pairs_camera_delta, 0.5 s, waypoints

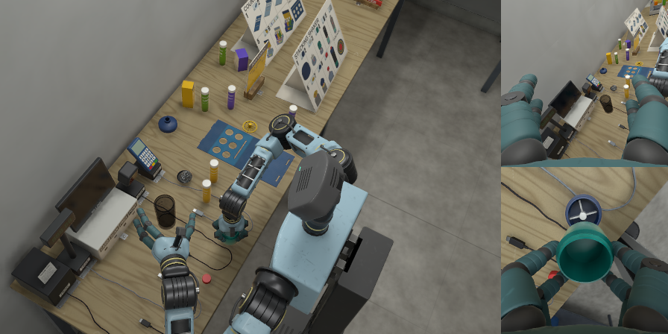R -69 231 1785, -7 54 84, 99 -3 10, 57, tips 20 -36 130, 19 37 131, -19 24 130, -19 -24 130. L -210 132 1283, -25 -63 73, 90 13 42, 112, tips 19 66 131, 19 -66 131, -19 -66 131, -19 66 131. Base. Camera 1737, 7 -54 -84

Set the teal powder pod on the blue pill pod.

R: position x=+0 y=+0 z=+3 rotation rx=+0.1 ry=-2.8 rz=-4.7 grip=-15 thumb thumb_x=-2 thumb_y=+37 thumb_z=-13 index index_x=+2 index_y=-54 index_z=-28 middle middle_x=+3 middle_y=-37 middle_z=-19 ring ring_x=+4 ring_y=+35 ring_z=-18 | L: position x=+0 y=+0 z=+0 rotation rx=+0.0 ry=+0.0 rz=+0.1 | base forward=+0 left=+0 turn_left=+0.0
